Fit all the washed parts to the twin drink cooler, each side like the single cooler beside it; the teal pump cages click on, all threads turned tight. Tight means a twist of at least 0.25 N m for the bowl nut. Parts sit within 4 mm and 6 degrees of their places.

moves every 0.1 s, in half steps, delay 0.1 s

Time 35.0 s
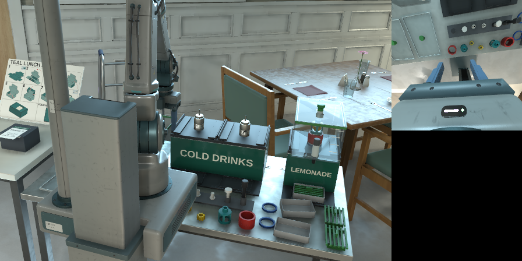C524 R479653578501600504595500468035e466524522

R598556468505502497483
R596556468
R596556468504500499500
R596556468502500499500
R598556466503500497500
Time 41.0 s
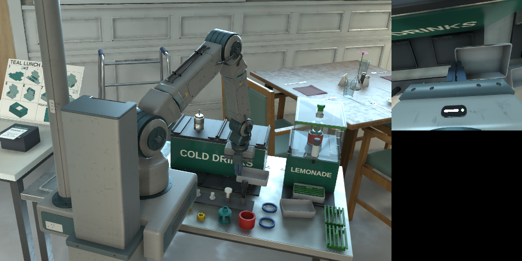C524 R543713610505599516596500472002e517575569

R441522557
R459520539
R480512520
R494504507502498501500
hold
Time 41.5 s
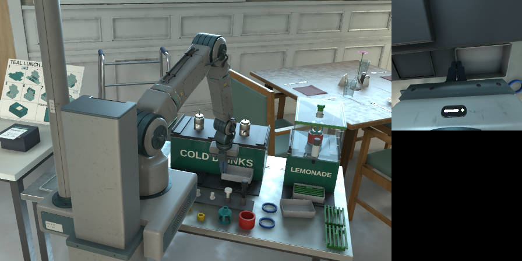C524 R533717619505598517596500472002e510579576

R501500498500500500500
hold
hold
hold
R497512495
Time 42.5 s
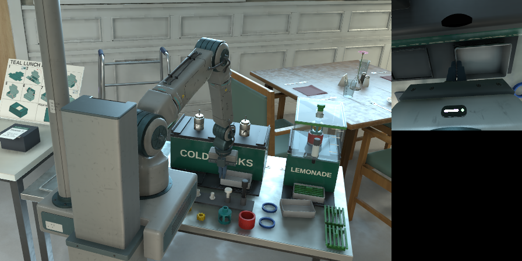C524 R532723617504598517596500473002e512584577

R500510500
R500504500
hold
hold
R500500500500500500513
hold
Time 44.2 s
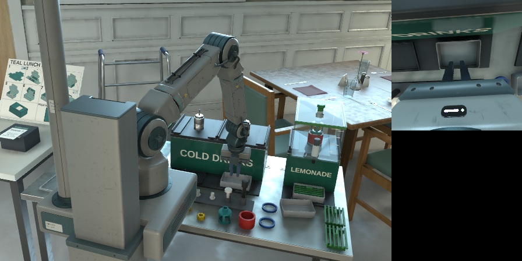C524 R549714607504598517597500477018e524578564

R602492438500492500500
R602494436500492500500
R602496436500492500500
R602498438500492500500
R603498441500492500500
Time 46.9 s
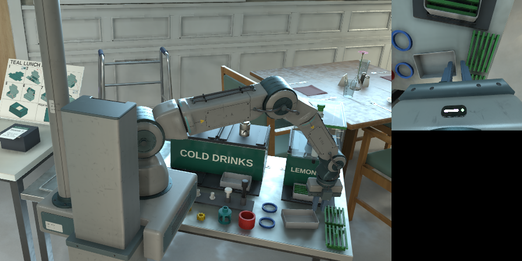C524 R613718554500598517600500499018e555598520

R500536494
R500540500
R500534500
R500520500
hold
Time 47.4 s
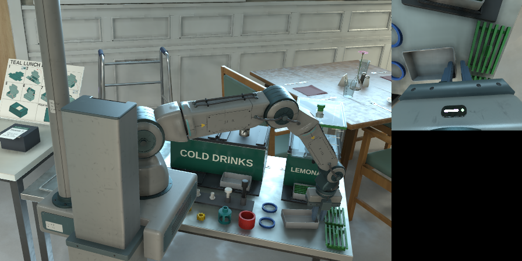C524 R613726553500598517600500499018e557605520

R500500500
R500500500500500500482
hold
hold
hold
hold
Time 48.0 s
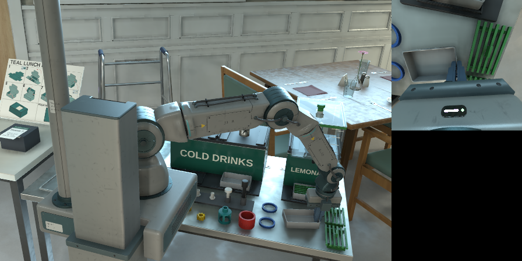C524 R613727554500598517600500499002e557605520

hold
R498476499
R493452504
R476426519500502500500
R455418536
R439416548500504500500
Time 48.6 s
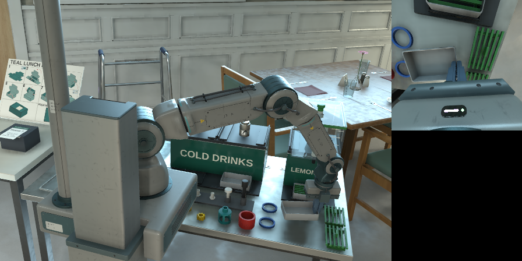C524 R609714557501598517600500498002e553592521

R427424555499506502500
R422432558499506502500e453416545
R419436561499506502500
R417444563500506500500
R414452564500508500500
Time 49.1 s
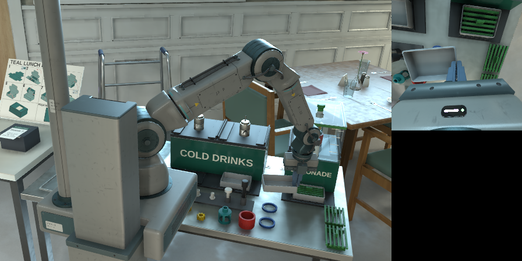C524 R590697572502598517600499492002e541571532

R410466565499508502500
R405480568499508502500
R403498567499508502500
R404510565500506500500
R404520563499506502500
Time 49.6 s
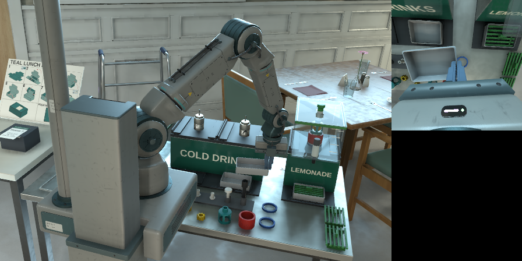C524 R566693588503599517599500485002e528562545

R404526563501506502500
R403532561502508501500
R404534557500508500500
R402536556500506500500
R402538556499506502500
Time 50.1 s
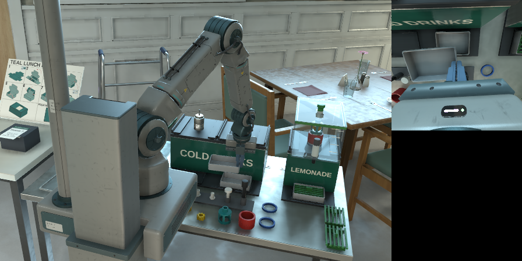C524 R542701604504598517598500479002e516564561

R406538558499506502500
R407538560500506500500
R409540562500506500500
R414542558500506500500
R436542547
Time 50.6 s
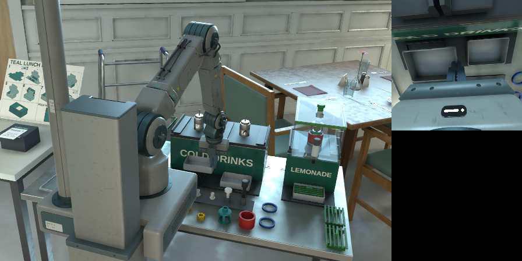C524 R518711619504599516596500474002e500572578

R459538530500502500500
R482522514
R493508504
R500498500502500501500
hold
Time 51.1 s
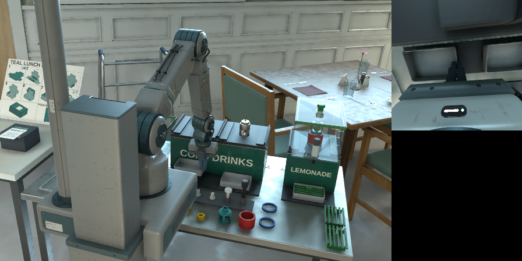C524 R513717623505599517596500473002e495577583

hold
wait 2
R499514498
R499528496
R500534494
R499526496502498501500
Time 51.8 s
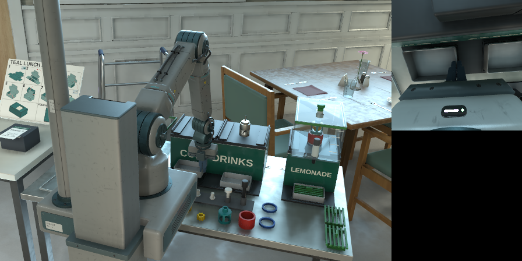C524 R513720623505598517596500473002e497581583

R499522498
R499520498
R500512500
hold
hold
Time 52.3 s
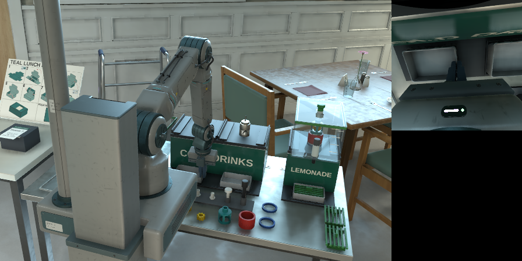C524 R513724622504598517596500474002e499584584

R500504500500500500513
hold
hold
R500498500
R500488500
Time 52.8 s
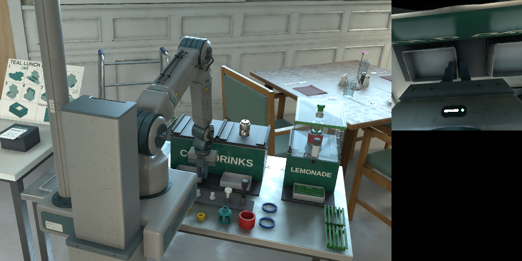C524 R513725622504598517596500474015e499584584

R500468500
R505456495500502500500
R517458490500506500500
R540468475500514500500
R567476458500524500500
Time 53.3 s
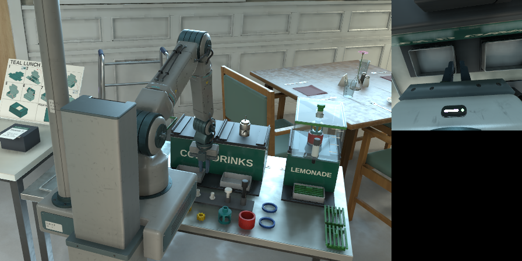C524 R516716620505598517595500469015e499576580

R589482445500532500500
R599488440500536500500
R603492439500538500523
R603496439500540500500
R602498438500540500500
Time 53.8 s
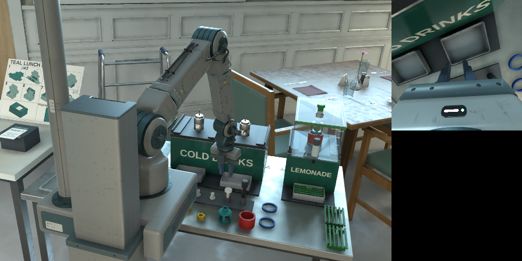C524 R540713605510598515581500441038e513574571

R599500442501540498500
R597500441501540498500
R594500442500540500500
R596500443500542500500
R594500444501542498500e524516488
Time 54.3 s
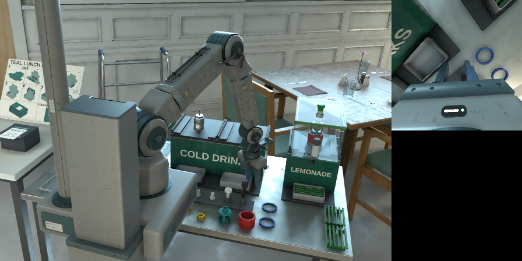C524 R565713590515598511555500417038e523576564

R594500442501540498500
R594498444501540498500
R596500443500540500500
R594500442500540500500
R598500444501540498500
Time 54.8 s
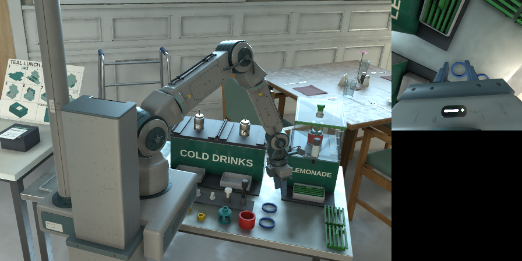C524 R589713576519598505523500403038e530582561

R602500445499542498500
R605502448498540499500
R608502452500538500500
R611502457501538498500
R611502466501536498500
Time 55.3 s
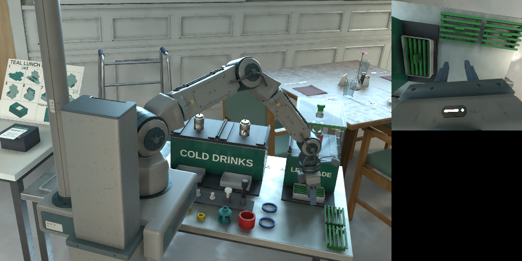C524 R616713563520598498487500401038e538597558

R596504476501530498500
R569508483501520498500
R539506492501512498500
R517502498
hold
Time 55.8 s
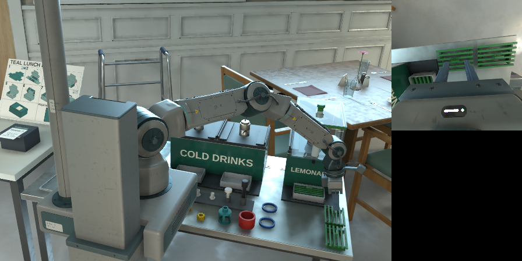C524 R631715559520598494471500404038e544612553

R500500500
hold
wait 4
R499520502500498500500
R501540504500496500500
R501550504
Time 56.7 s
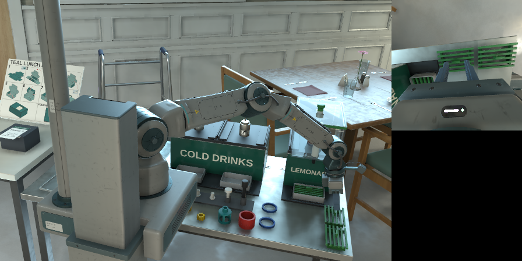C524 R631717559520598495472500404038e545615552

R501540502
R500524500
hold
hold
R500500500500500500462
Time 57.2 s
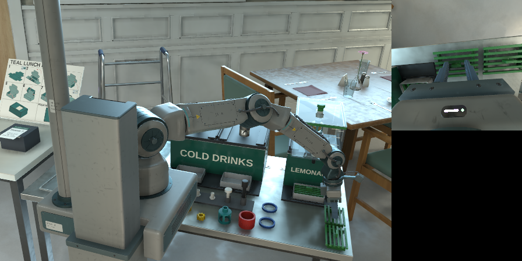C524 R631724560520598495473500404038e545620551

hold
hold
hold
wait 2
R498476499
R497454497500498500500
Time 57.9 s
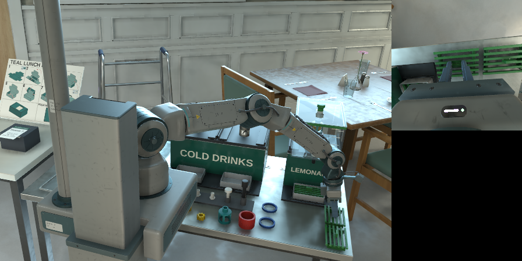C524 R631724560520598495473500404023e545619552

R489436487500488500500
R478438475500478500500e488414507
R463446478500468500500e485406502
R447460490498462499500
R432472515498458499500
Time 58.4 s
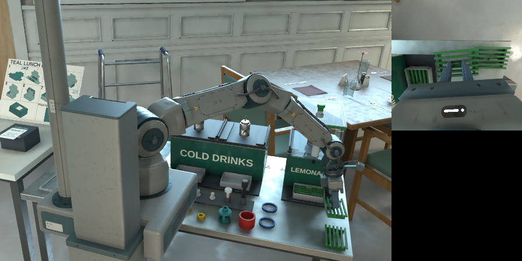C524 R626710556521598498490501401023e542598552

R424480537499458502500
R418486557499460502500
R419490563500460500500
R420492566500460500500
R421494564500460500500
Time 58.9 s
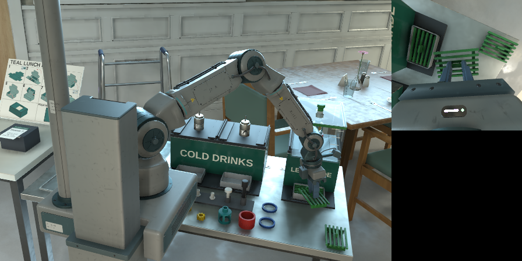C524 R606706567521598505526500403023e535582555

R423496562500460500500
R424498558500460500500
R425498556499460502500
R426500553499460502500
R425502554500460500500
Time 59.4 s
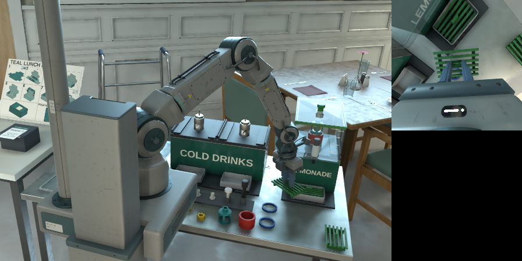C524 R587705582517598512558500418023e529575557

R425504556500460500500
R422504560500460500500
R420508559500460500500
R416510565502460501500
R413510568502460501500
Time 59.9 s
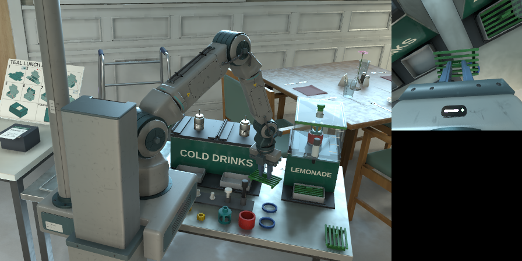C524 R567707597512598517583499444023e524573561

R413512570500462500500
R416514566500464500500
R437516551500472500500
R460514533500482500500
R483508516
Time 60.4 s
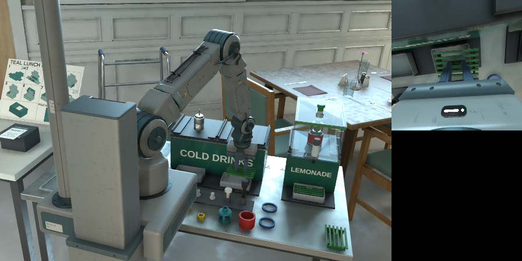C524 R548710612507598520596500471023e518576568

hold
hold
hold
R501500498
hold
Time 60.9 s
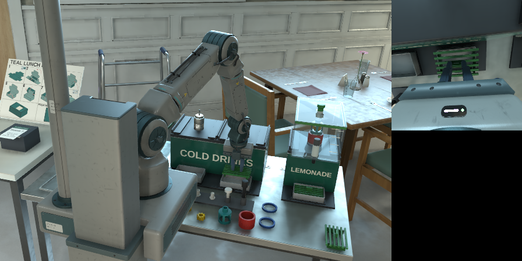C524 R547711614506598520596500472023e518576569

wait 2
R500512500499498504500
R498522499497498505500
R501526498
R500522500
R500524500
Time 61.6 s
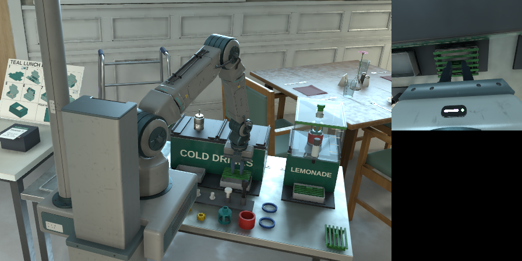C524 R547715614504598518596502473023e520580569

R500526500
R500526500
R498522499
R500514500
hold
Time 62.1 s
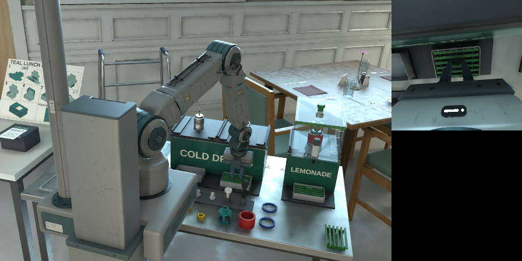C524 R547721613504598518596502473023e521585571

hold
hold
hold
R498502499499500502513
hold
hold
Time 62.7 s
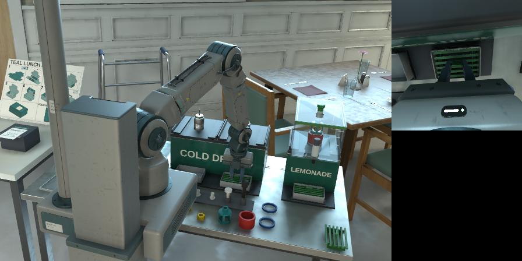C524 R547722613504598519596502473036e521585570

hold
R502490501
R502470501
R505460495500502500500
R509464488500506500500
R527476470500514500500
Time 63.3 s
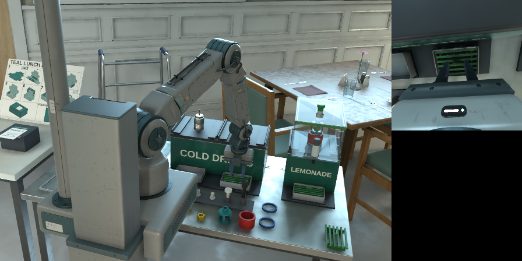C524 R547716613504598519596502472036e520580569

R549482447500524500500
R567488429500534500500
R573492422500538500500
R570498424500540500503
R567500427501540498500
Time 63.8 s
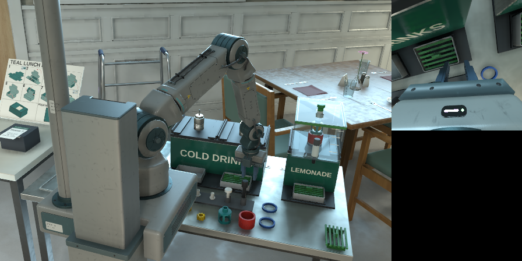C524 R561712598508598517586502449036e527576559

R564500430501538498500
R561500434498538499500
R561500434500540500500e514504485
R559502435500540500500e514504485
R559500433501538498500
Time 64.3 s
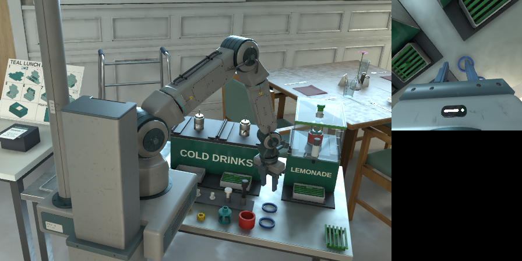C524 R577713580514598513563501423039e533577554

R559500435498538499500
R561500434498540499500
R558500437500540500500
R559502433501538498500
R559502433500538500500
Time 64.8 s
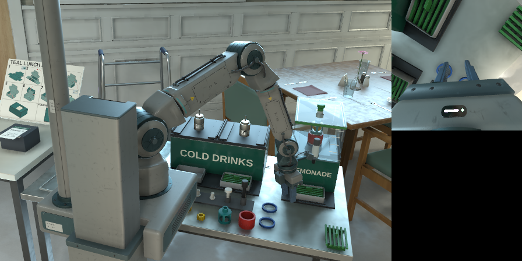C524 R592713564518598507533501406039e537580550

R559502433498540499500
R561500434498540499500
R562502430501538498500
R568500423501538498500
R569502419500538500500
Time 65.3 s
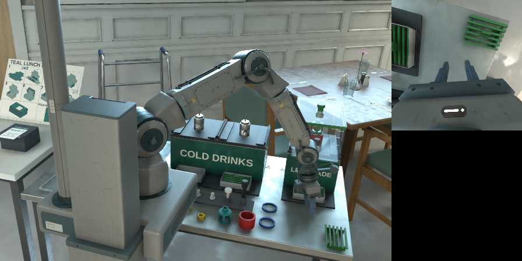C524 R608713546520598500500501400039e542587547

R569504421498538499500
R559506433498532499500
R542508453500522500500
R521508475501512498500
hold
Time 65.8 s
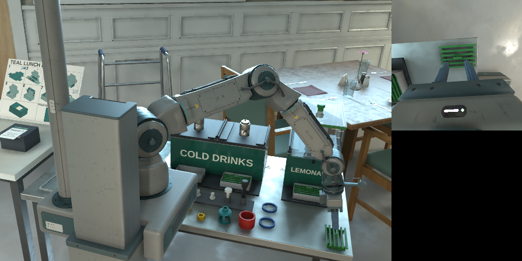C524 R622714530519598495473500404039e547596543

R502500499
R501498502500500500500
hold
hold
R498500499
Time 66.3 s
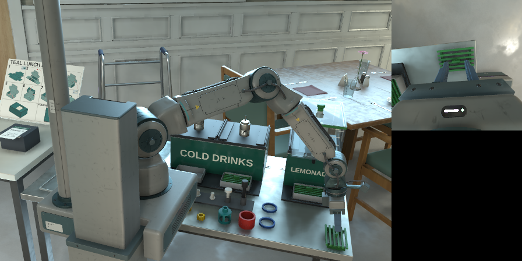C524 R623715530520598494472500404039e547597543

hold
hold
hold
R501520502
R503540503500498500500
R502550501
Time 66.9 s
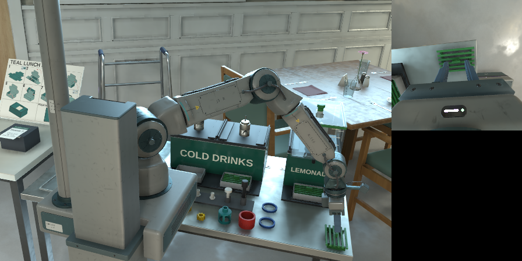C524 R623719530520598494472500404039e548600543

R502540501
R498524499
R499510502
R500502500
R500500500500500500461
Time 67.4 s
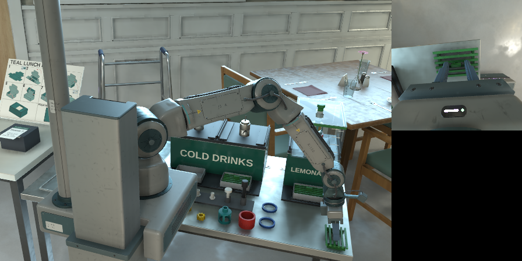C524 R623724530520598494473500404039e549604542

hold
hold
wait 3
R498482499
R495466503500498500500
R485460517500494500500
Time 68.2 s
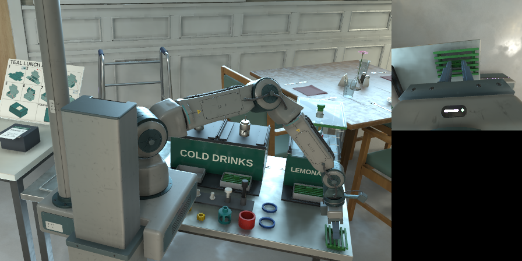C524 R623722530520598494473500404023e549601542

R468468533500488500500
R448474554500482500500
R430474568500476500500
R422476576500472500500
R419478578500470500500
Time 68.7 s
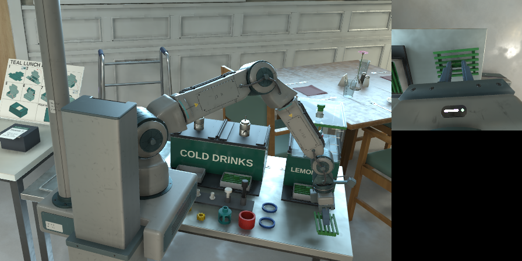C524 R611715542521598498487500401023e542587548

R419480578499470502500
R419480580499468502500
R419480580500466500500
R420482582500466500500
R422484583500466500500
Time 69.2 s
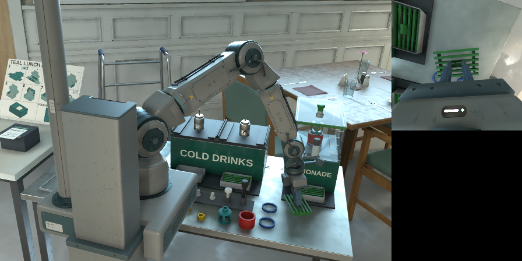C524 R590710562521598503515500401023e532576554

R423488585500464500500
R423490585500464500500
R423492585500464500500
R423494585500464500500
R421496584499464502500
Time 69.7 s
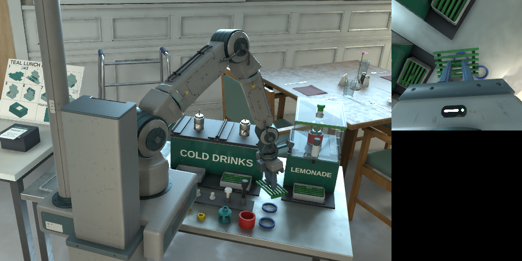C524 R571707583519598509545500411023e521571562

R419498580499464502500
R413498576500464500500
R407498568502464501500
R403498561502464501500
R399500554500464500500
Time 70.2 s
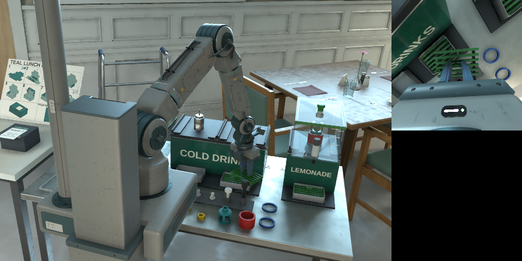C524 R549706602514598515571500429023e511569569

R397502551500466500500
R394504548500468500500
R396504547500470500500
R396506547500472500500
R396510549500474500500
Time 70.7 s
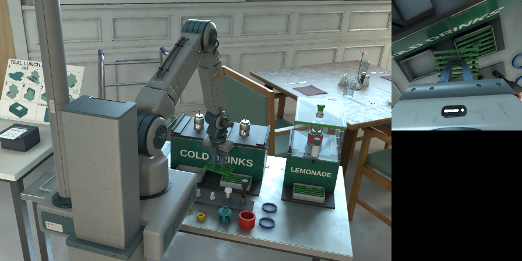C524 R523707615510598518588500453023e497568577

R400514548500474500500
R409514546500476500500
R430516537500482500500
R452514526500488500500
R476510512
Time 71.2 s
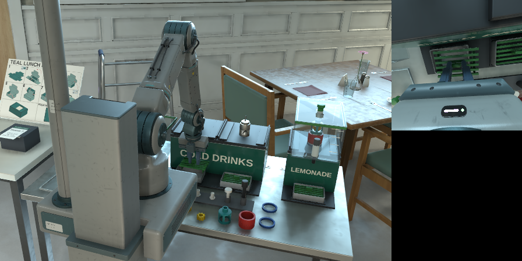C524 R501711626507598520596499471023e484572583

hold
hold
hold
hold
hold
hold
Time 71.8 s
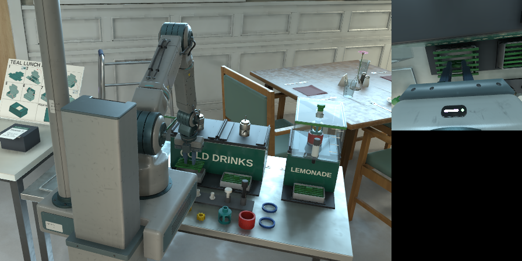C524 R499712627506598520596500472023e483573584

R500510500501498502500
R500520500
R502524499501498502500
R498522499
R498522499
